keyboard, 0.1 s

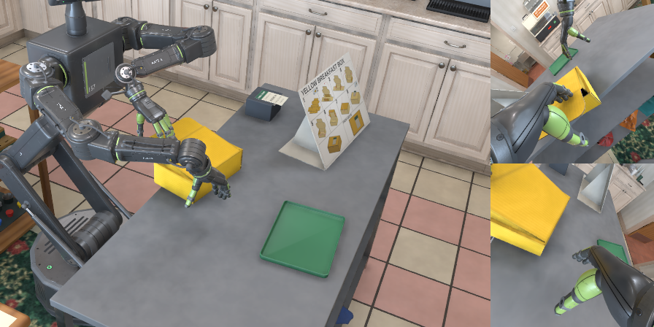R -36 1024 1251, -15 99 -5, 70 14 70, 96, tips 15 -12 123, 21 104 125, 4 106 125, -12 107 121, -28 105 102. L -220 1003 1509, 11 99 -8, -81 13 57, 90, tips 15 6 125, 21 -99 125, 4 -99 126, -13 -100 121, -28 -99 105. Base. Camera 1946, 5 58 81, 100 -8 0

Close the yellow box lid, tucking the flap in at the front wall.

R> a1 r2 w14 e4 j1 L> a2 f3 w3 e1 x1 middle 0 -1 -1
